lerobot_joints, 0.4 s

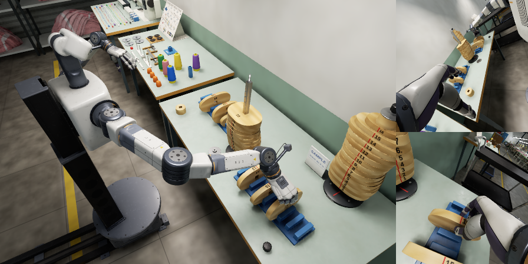R joints 83 83 -96 62 57 -62 96, 455 -809 136, 24 -4 -97, -17 -99 0, 16, tips 15 25 125, 15 69 126, 6 43 74, -10 40 66, -21 39 59. L joints 7 68 26 130 121 -78 -25, 355 251 334, 12 -32 -94, -32 88 -34, 96, tips 15 12 123, 21 -106 124, 4 -106 125, -13 -107 122, -28 -104 102. Torso joints 594. Base. Camera -110 -998 998, 44 58 -69, 76 -65 -6
{"right_j1.pos": 83.4, "right_j2.pos": 83.4, "right_j3.pos": -96.3, "right_j4.pos": 62.1, "right_j5.pos": 57.0, "right_j6.pos": -62.2, "right_j7.pos": 96.1, "right_grip.pos": 17, "right_thumb_x.pos": 15.0, "right_thumb_y.pos": 25.0, "right_thumb_z.pos": 124.8, "right_index_x.pos": 15.1, "right_index_y.pos": 68.8, "right_index_z.pos": 125.6, "right_middle_x.pos": 6.1, "right_middle_y.pos": 43.4, "right_middle_z.pos": 73.8, "right_ring_x.pos": -9.7, "right_ring_y.pos": 40.1, "right_ring_z.pos": 65.7, "right_little_x.pos": -21.5, "right_little_y.pos": 38.9, "right_little_z.pos": 59.4, "left_j1.pos": 7.0, "left_j2.pos": 68.1, "left_j3.pos": 26.0, "left_j4.pos": 129.6, "left_j5.pos": 120.9, "left_j6.pos": -78.3, "left_j7.pos": -25.5, "left_grip.pos": 100, "left_thumb_x.pos": 15.0, "left_thumb_y.pos": 12.0, "left_thumb_z.pos": 123.1, "left_index_x.pos": 21.1, "left_index_y.pos": -105.7, "left_index_z.pos": 124.2, "left_middle_x.pos": 4.0, "left_middle_y.pos": -106.2, "left_middle_z.pos": 125.3, "left_ring_x.pos": -12.5, "left_ring_y.pos": -106.9, "left_ring_z.pos": 121.5, "left_little_x.pos": -28.1, "left_little_y.pos": -104.4, "left_little_z.pos": 102.2, "t1.pos": 593.8, "forward.pos": 0.0, "left.pos": 0.0, "turn_left.pos": 0.0}

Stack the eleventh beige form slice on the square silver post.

{"right_j1.pos": 83.2, "right_j2.pos": 83.4, "right_j3.pos": -96.3, "right_j4.pos": 62.1, "right_j5.pos": 57.1, "right_j6.pos": -62.0, "right_j7.pos": 96.2, "right_grip.pos": 8, "right_thumb_x.pos": 15.0, "right_thumb_y.pos": 31.0, "right_thumb_z.pos": 124.8, "right_index_x.pos": 15.1, "right_index_y.pos": 62.8, "right_index_z.pos": 125.6, "right_middle_x.pos": 5.7, "right_middle_y.pos": 43.1, "right_middle_z.pos": 73.3, "right_ring_x.pos": -9.7, "right_ring_y.pos": 40.2, "right_ring_z.pos": 65.3, "right_little_x.pos": -20.6, "right_little_y.pos": 38.8, "right_little_z.pos": 58.8, "left_j1.pos": 7.0, "left_j2.pos": 68.1, "left_j3.pos": 26.0, "left_j4.pos": 129.6, "left_j5.pos": 120.9, "left_j6.pos": -78.4, "left_j7.pos": -25.5, "left_grip.pos": 100, "left_thumb_x.pos": 15.0, "left_thumb_y.pos": 11.9, "left_thumb_z.pos": 123.1, "left_index_x.pos": 21.1, "left_index_y.pos": -105.6, "left_index_z.pos": 124.2, "left_middle_x.pos": 4.0, "left_middle_y.pos": -106.2, "left_middle_z.pos": 125.3, "left_ring_x.pos": -12.6, "left_ring_y.pos": -106.9, "left_ring_z.pos": 121.5, "left_little_x.pos": -28.2, "left_little_y.pos": -104.4, "left_little_z.pos": 102.2, "t1.pos": 593.8, "forward.pos": 0.1, "left.pos": 0.0, "turn_left.pos": 0.0}
